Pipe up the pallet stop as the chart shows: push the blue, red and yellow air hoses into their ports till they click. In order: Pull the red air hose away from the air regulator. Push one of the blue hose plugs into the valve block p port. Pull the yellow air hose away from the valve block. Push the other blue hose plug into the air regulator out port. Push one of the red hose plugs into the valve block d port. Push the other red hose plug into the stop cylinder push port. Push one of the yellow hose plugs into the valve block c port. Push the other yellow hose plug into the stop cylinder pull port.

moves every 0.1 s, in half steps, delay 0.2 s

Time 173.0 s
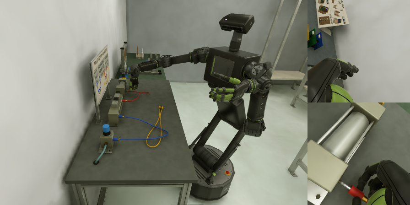C529 R459667581489592461489538592002t520534606i519557607m507545563r490544556l478542551e533609617 L569571422406488532534475591096t515512623i521394624m504394625r487393622l472396602e643643444

R498496501t500518490i504483488m500500499
R489498499t500517491
R486498498t500516491i504484489
R492496499t500512494i503487492r500500499
R496494498t500515492i503485490
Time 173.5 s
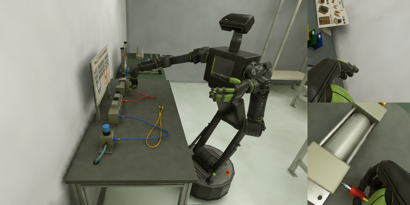C529 R458667581490592461489538592002t519534606i519557607m507545562r490544556l478542551e532609615 L569571422406488532534475591096t515512623i521394624m504394625r487393622l472396602e643643444

R496496498t501517491i504483488m500500501
R493496498t501519489i504481486
R490496497t502521488i505479485
R488494497
R488494497
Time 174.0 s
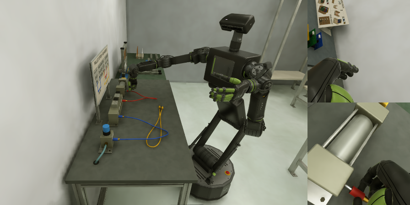C529 R457667581490592462490537592002t518534606i519557607m507545563r490544555l478542551e532609614 L569571422406488532534475591096t515512623i521394624m504394625r487393622l472396602e643643444

R490494497
hold
hold
hold
R488494497
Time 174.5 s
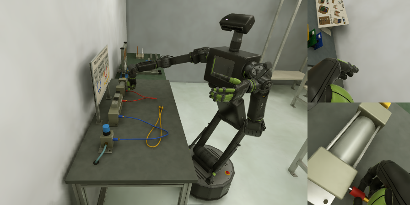C529 R455667581489592462490537592002t518534606i518557607m507545563r490544555l478542551e531608612 L569571422406488532534475591096t515512623i521394624m504394625r487393622l472396602e643643444

R482494496
R478494494
R475494494t504521487
R474494495
R476494496
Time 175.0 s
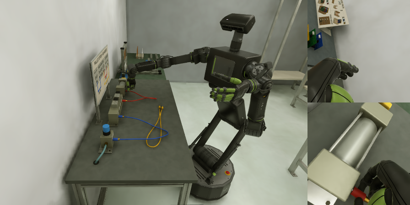C529 R453667581489592462490537592002t516535606i518558608m507545563r490544555l478542551e530608609 L569571422406488532534475591096t515512623i521394624m504394625r487393622l472396602e643643444

hold
hold
R486494495
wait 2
R493494498
R497496500
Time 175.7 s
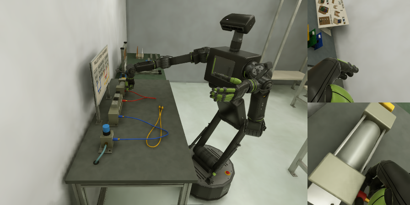C529 R451667581489592462490537592001t516535605i518558608m507545563r490544555l478542551e529608607 L570571422406488532534475591096t515512623i521394624m504394625r487393622l472396602e643643444

R503496500
R507496502
hold
R504496502
Rt502519488i504481487
